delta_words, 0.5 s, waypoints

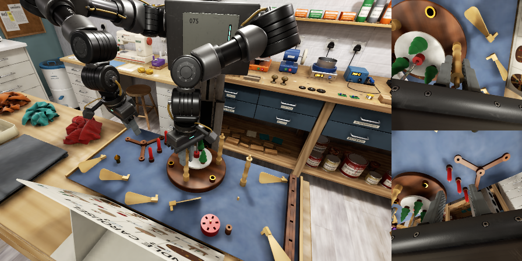R -208 407 561, 20 96 22, -74 0 67, 44. L -18 453 460, -1 100 1, -74 0 -67, 18. Camera 587, 2 59 81, 100 -3 0

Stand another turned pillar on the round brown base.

R left 1 up 1 L down 10 tipright 1 close 9
